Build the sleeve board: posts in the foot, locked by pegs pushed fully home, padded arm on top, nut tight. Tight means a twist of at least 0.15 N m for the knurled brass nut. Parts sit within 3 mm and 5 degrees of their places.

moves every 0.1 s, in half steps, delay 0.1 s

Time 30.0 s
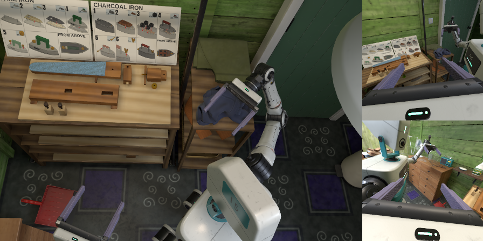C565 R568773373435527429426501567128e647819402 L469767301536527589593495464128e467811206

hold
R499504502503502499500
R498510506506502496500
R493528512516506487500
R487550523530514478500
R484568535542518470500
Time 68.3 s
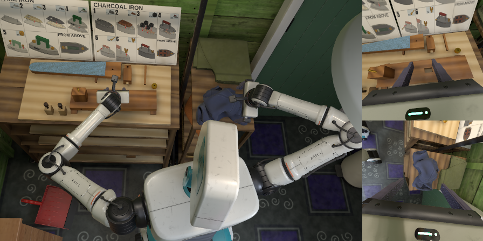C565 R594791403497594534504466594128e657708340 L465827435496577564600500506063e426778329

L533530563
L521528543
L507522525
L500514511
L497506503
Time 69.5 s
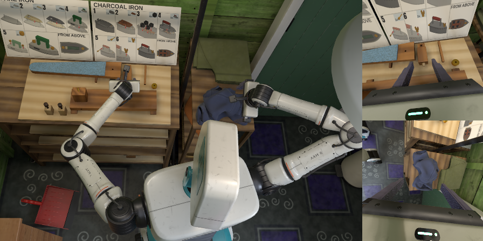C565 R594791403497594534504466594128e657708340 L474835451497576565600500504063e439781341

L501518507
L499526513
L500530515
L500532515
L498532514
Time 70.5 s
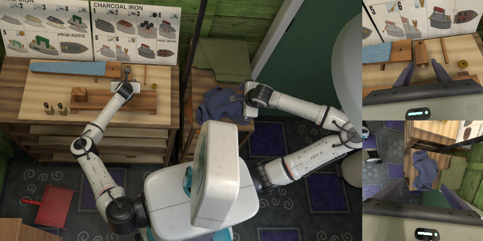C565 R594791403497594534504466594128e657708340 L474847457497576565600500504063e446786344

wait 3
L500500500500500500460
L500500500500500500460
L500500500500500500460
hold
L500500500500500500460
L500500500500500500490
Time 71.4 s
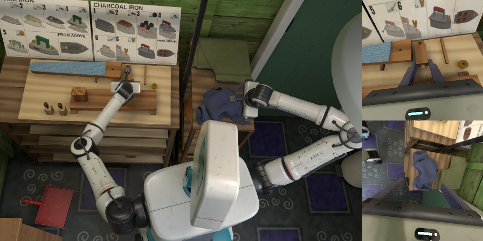C565 R594791403497594534504466594128e657708340 L474847457497576565600500504040e446786344

L500498500500500500490
L500494500500500500490
L500486500
L500470500
L498456499499502502500
L497444497501516513500
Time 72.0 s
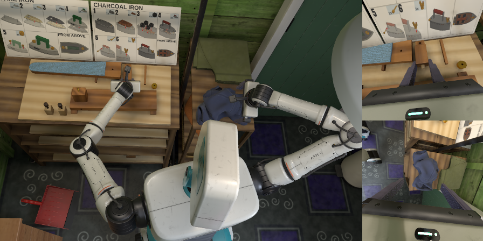C565 R594791403497594534504466594128e657708340 L474844456497576565600500504040e445785344

L497440490501530529500
L499446487500542537500
L497458486501548541500
L495466485501552546500
L496470483501552546500
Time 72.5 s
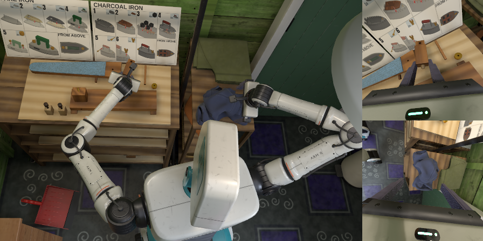C565 R594791403497594534504466594128e657708340 L473830454497575566593526475040e439776343

L495472485501550546500
L495474485503550546500e478462489
L498476484503550546500e480462490
L496476483500548548500e483468489
L496478483500548548500
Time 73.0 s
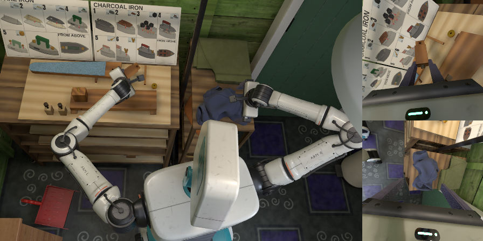C565 R594791403497594534504466594128e657708340 L472822449497572569551561439040e433766340

L496480483500548548500
L496480483500548548500
L496480483502548548500
L496482483502548548500
L496482483501548550500
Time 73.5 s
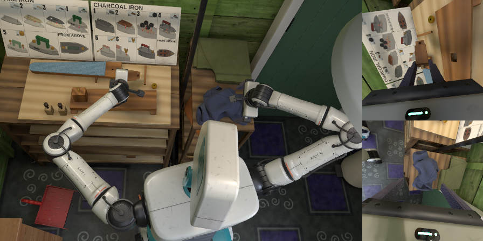C565 R594791403497594534504466594128e657708340 L471817445497570572487571430040e429759337

L497484481500548549500
L497486481500546549500
L494486483501546550500e491466485
L495486481501546550500
L496488479501544550500
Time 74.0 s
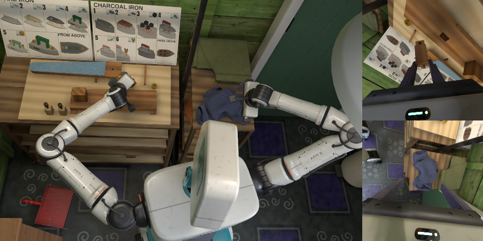C565 R594791403497594534504466594128e657708340 L470813440497567574429550451040e426751333

L494490478501544550500
L494492476501544552500
L493498474501542550500
L495514474500528532500
L496528477500514515500
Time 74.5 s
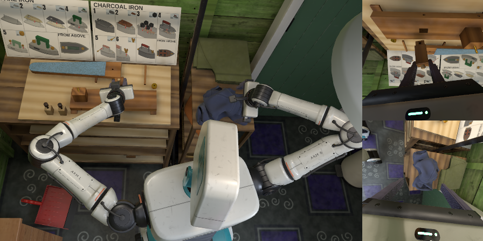C565 R594791403497594534504466594128e657708340 L468810433496564576401507489040e424744328

L497526486
L498514495
L500504500
hold
hold
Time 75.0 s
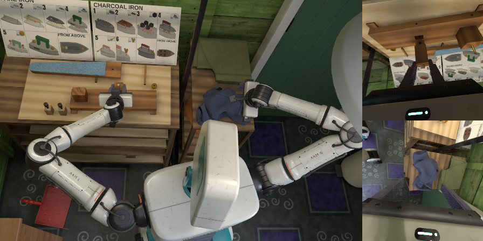C565 R594791403497594534504466594128e657708340 L468815430497564577400501495040e422746326

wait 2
L503502499
L503508497501500503500
L501514496
L501520498
L500516500
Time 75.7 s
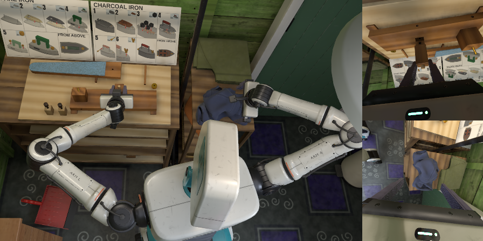C565 R594791403497594534504466594128e657708340 L468818430496564577400500495040e422747327

L499510502
hold
hold
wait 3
L501500498500502500500
L501502498e499494497
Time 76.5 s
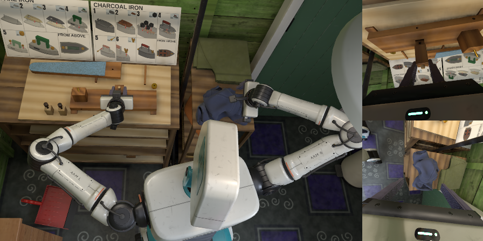C565 R594791403497594534504466594128e657708340 L468820430496564577400500495040e422749327

L501508498e500498500
L501514498e501506503
L500520500
L500522500
L500520500
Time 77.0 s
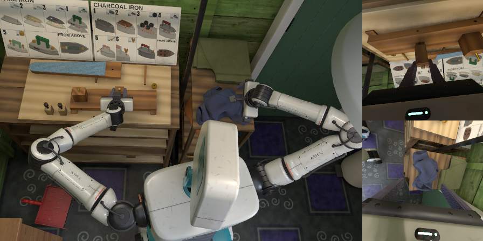C565 R594791403497594534504466594128e657708340 L468823430497564577400500496040e423750328

L500520500
L500514500
L500508500
hold
hold
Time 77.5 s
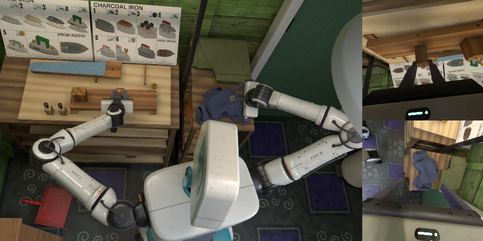C565 R594791402497594534504466594128e657708340 L468827430497564577400500496040e423753329

hold
hold
hold
L500502500500500500515
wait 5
L499496497
L499490493
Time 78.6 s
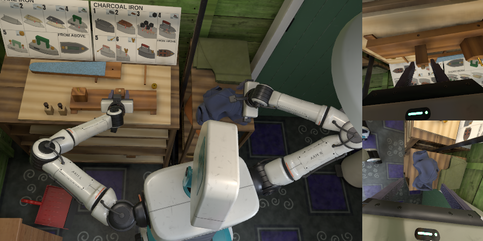C565 R594791403497594534504466594128e657708340 L468827430497564577400500496055e423753329

L500476485
L502460473
L493448463500496500500
L475446460498486499500
L447452461497470501500
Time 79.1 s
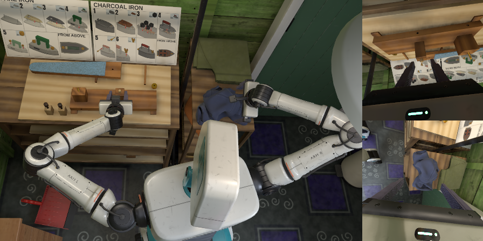C565 R594791403497594534504466594128e657708340 L467817423494564577400500493055e420749323

L411466464499452504500e494478483
L384480466500440504500e497486490
L370490469504434506500e497498497
L363500471508434507500e500510504
L363508475510438508500e503516510
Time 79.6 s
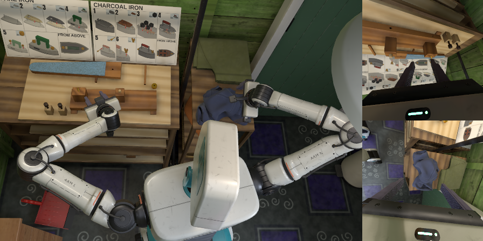C565 R594791403497594534504466594128e657708340 L439810413457562566415497447055e418745318

L364516478511442509500e501522509
L367522481513450510500e504524512
L379528486511460509500
L395532494508474507500
L416534499504486506500
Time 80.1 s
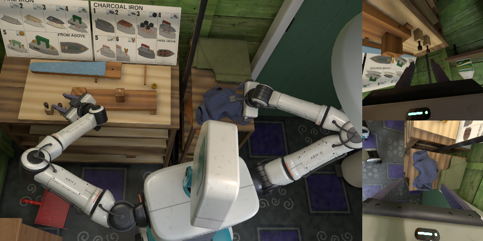C565 R594791403497594534504466594128e657708340 L404816408427552544448500414055e418750320

L440532504
L465524506
L483516504
L494508504
hold
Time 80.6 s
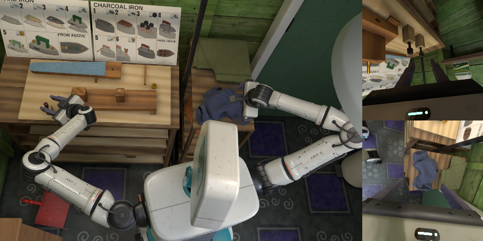C565 R594791403497594534504466594128e657708340 L392823409424550542452500412055e417754319

hold
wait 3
L498504499500500500486
L497508501
L491516505
L485524509
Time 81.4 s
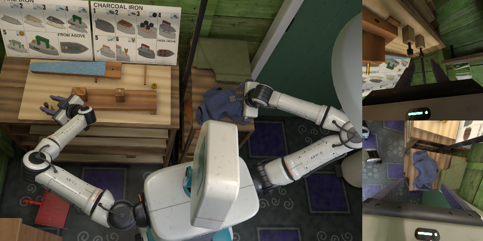C565 R594791402497594534504466594128e657708340 L392824409424550542452500413055e417755320

L481528510
L481524510
L486518507
L493510506
hold
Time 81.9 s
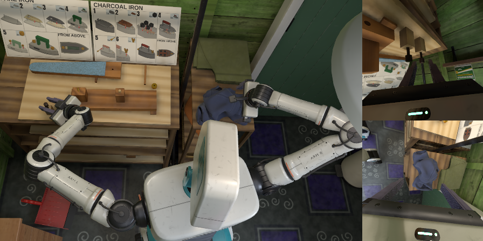C565 R594791403497594534504466594128e657708340 L387830412424550542452500413041e418758322

hold
hold
hold
hold
L500500500500500500460
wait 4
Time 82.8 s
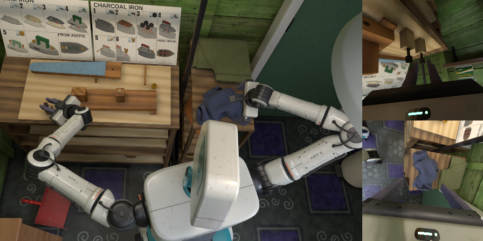C565 R594791403497594534504466594128e657708340 L387830412424550542451500413020e419758322

hold
L500496500
L500488500
L498472499
L498456499
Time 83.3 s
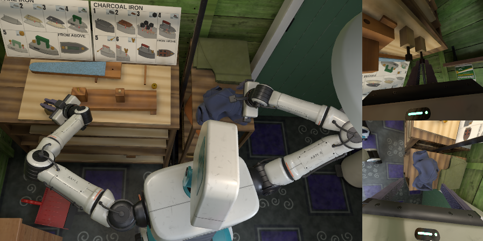C565 R594791403497594534504466594128e657708340 L387828412424550542451500413017e418758322

L500444500
L500440500
L503436497504498495500
L507430494514494486500
L515440489524488473500e487474462
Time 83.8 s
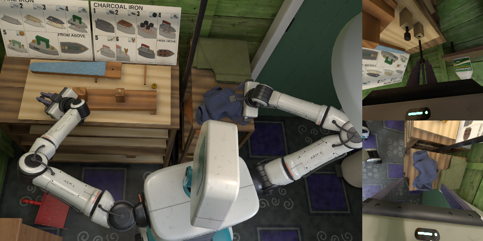C565 R594791403497594534504466594128e657708340 L388812411425551543452504412017e416752317

L523460481535480460500
L529480477541474452500
L531494476541470447500
L530504478539468447500
L530510478535468445500
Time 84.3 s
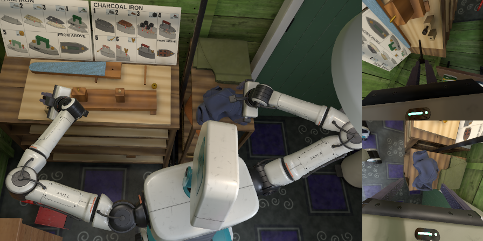C565 R594791403497594534504466594128e657709340 L395804406439564548484549414017e412749305

L531516476533466444500
L534518475531464445500
L534522475527462444500
L533526477525460443500e494508465
L533530477522460444500e495506464
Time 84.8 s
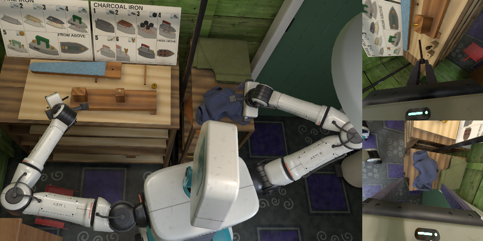C565 R594791403497594534504466594128e657709340 L404809399460576551543565437017e409753294

L536534476520458445500e496508466
L536538474516456444500
L536544474512456442500
L538552474510456444500
L543560474506456442500
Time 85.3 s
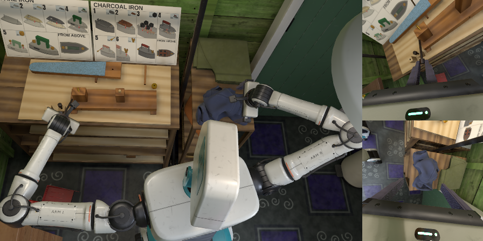C565 R594791402497594534504466594128e657708340 L414820392482584551590535475017e409756285

L544574477503460449500
L540588482500468461500
L532588489502480475500
L519572501500490489500
L510550506
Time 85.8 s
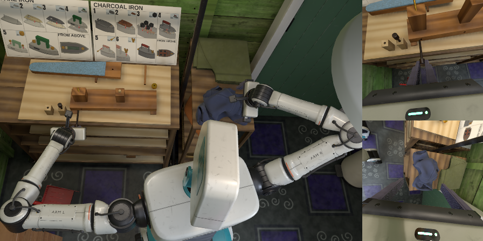C565 R594791403497594534504466594128e657708340 L424842388498586550600500505017e409760283

L503526508
L500510504
hold
L500500500
hold
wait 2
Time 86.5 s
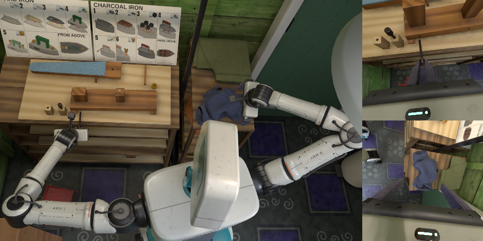C565 R594791403497594534504466594128e657708340 L425847389498587550600500505017e409762287

L499504502502500501508
L500508504e500496506
L500506511
L499502519
L500502515
L501500509500500500508
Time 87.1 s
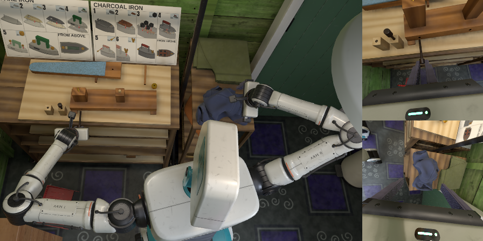C565 R594791403497594534504466594128e657708340 L425848391497586551600500505017e409762290

hold
hold
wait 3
L499500502
L500500504503502499500
L500500511
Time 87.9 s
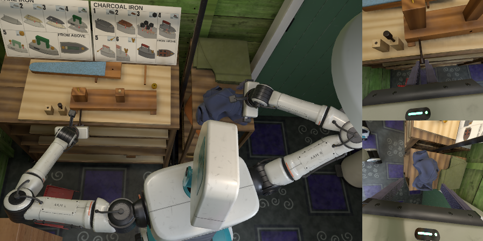C565 R594791403497594534504466594128e657708340 L425848393498586551600500504017e409762291

L498500514500500500500
L500500522
L500500528
L499500530
L498498532
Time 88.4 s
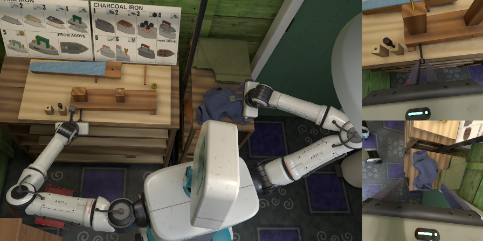C565 R594791403497594534504466594128e657708340 L424848399498586551600500504017e410763296

L498498532
L498500532
L498500532
L498500532
L498500527
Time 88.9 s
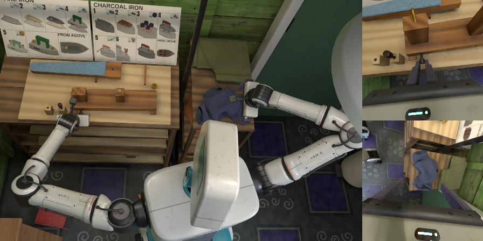C565 R594791403497594534504466594128e657708340 L424848407498586551600500504017e411764303

L499500523
L500500517
L498500510e503494510
hold
hold
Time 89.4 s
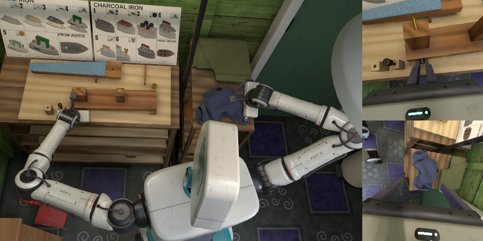C565 R594791402497594534504466594128e657708340 L424848411498586551600499504017e413764308

hold
hold
hold
L500500504500500500515
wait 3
L500500500
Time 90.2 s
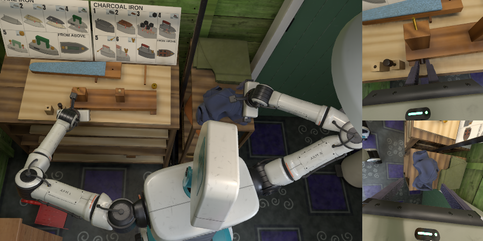C565 R594791402497594534504466594128e657708340 L424848412498586551600499504033e413763308

hold
L499496497
L500490496
L501476492501502503500
L500456485499504508500
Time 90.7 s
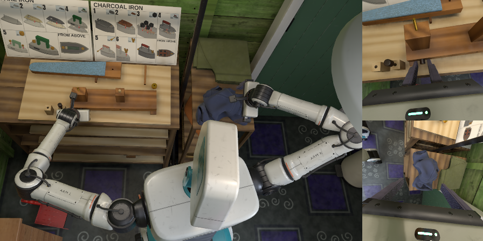C565 R594791403497594534504466594128e657708340 L424847412498586551600500504032e412763308

L495448485494512521500
L493452491489524539500
L491462496484532552500
L487470499478534554500
L487474501475532552500e520470551
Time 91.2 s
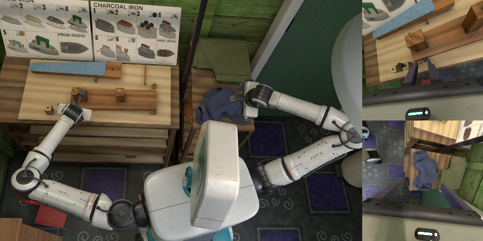C565 R594791402497594534504466594128e657708340 L422835409483587546596526487032e412758308

L487476501473532552500
L487476501468532552500
L488478502465532549500
L488480502462530547500
L487480501458528546500
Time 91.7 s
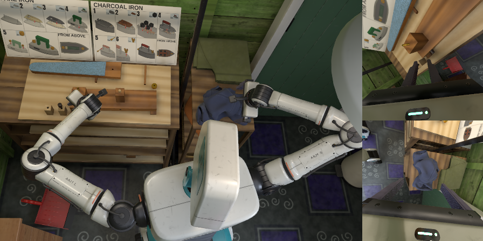C565 R594791402497594534504466594128e657708340 L419828409453582533563557448032e419751322

L488482502455528542500
L488482504454526540500
L486482503452524539500
L486482503448522537500
L486486503445520534500
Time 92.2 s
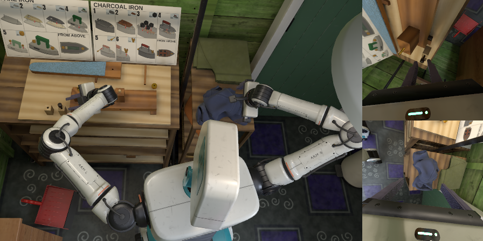C565 R594791402497594534504466594128e657708340 L415823410429568515523544413032e431747338

L485488505444518531500
L480494507453514526500
L473508508467510517500
L476514506482504508500
L486512503494502504500e501522503
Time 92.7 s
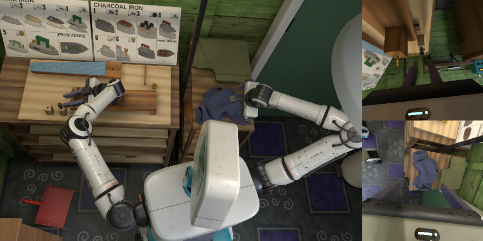C565 R594791403497594534504466594128e657708340 L410821411414551500502504400032e445751349

L493506501e493516497
hold
hold
hold
hold
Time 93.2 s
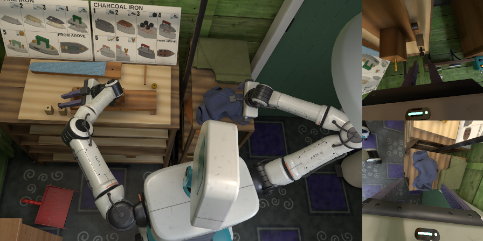C565 R594791403497594534504466594128e657708340 L408823412413549499501501400032e445754349

hold
L500504500
L498508499
L492516499498500499500
L483524500
L480526501
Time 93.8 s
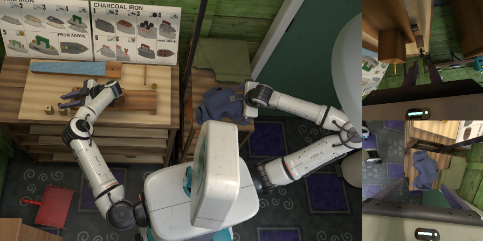C565 R594791402497594534504466594128e657708340 L406825411413550499502500400032e445755349

L480524501
L485518500e490522492
L490510498e490520494
L496504500
hold
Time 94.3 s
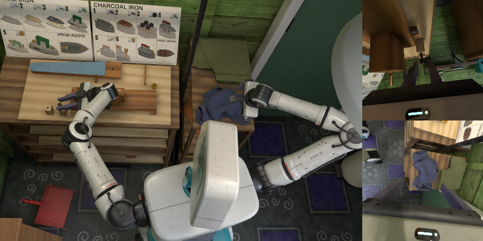C565 R594791403497594534504466594128e657709340 L402830411413550499502500400032e443761349

hold
hold
hold
L500498500500500500468
hold
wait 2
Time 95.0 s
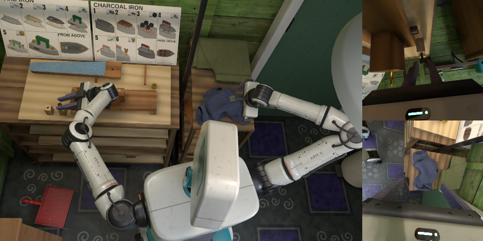C565 R594791403497594534504466594128e657708340 L402830412413550499501500400032e443761349

hold
hold
L498496499
L500488500
L500474500
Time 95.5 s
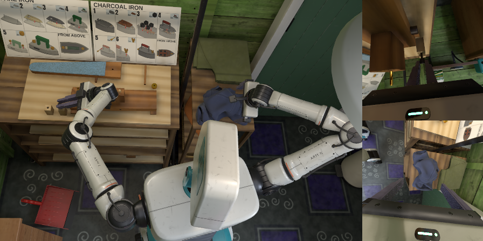C565 R594791403497594534504466594128e657708340 L402830412413550499501500400017e443761349

L501458498
L501446498
L500440500
L503440499505498498500
L510444496513496494500
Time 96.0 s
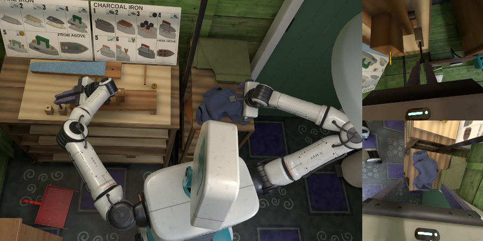C565 R594791402497594534504466594128e657708340 L402818411413550499501500400017e441753347

L526460489527492487500
L543482483546486476500
L556502479557480467500
L560514479558478463500
L562520480556474462500
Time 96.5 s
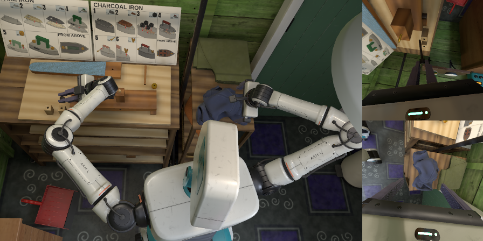C565 R594791402497594534504466594128e657708340 L411810408423563510514531406017e431745337

L563524478553472459500
L565528477548470455500
L565532477545470451500
L567536477544468451500
L570536476540466449500
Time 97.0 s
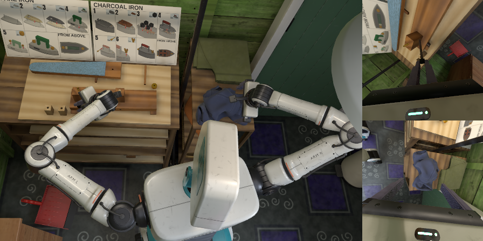C565 R594791403497594534504466594128e657708340 L429816402447580528554558439017e420750324

L572538477536464448500
L574540476531464445500
L577546475527464444500
L580552474523464442500e486532460
L581558475520466445500e491532468
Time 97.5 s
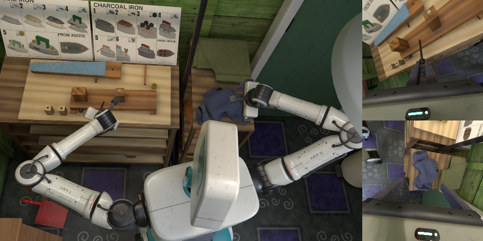C565 R594791403497594534504466594128e657708340 L449827395477587543592534481017e414759312

L582566477514472454500
L571566485508482469500
L547558495504492484500
L525542502
L509524504
